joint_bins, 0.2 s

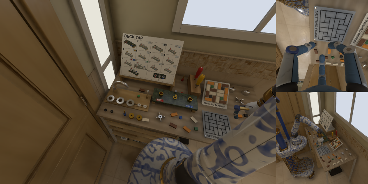R joints 34 21 -8 106 -1 54 -17, 378 -293 180, -5 -4 -100, 92 -40 -3, 41, tips 0 -30 147, 24 14 146, -24 14 146. Torso joints 584. Base. Camera 12 170 751, 58 15 -80, 25 -97 0

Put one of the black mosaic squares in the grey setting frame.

155 150 138 122 130 113 189 72 128 129 128 128 128 129 128 128 129 128 128 128 128
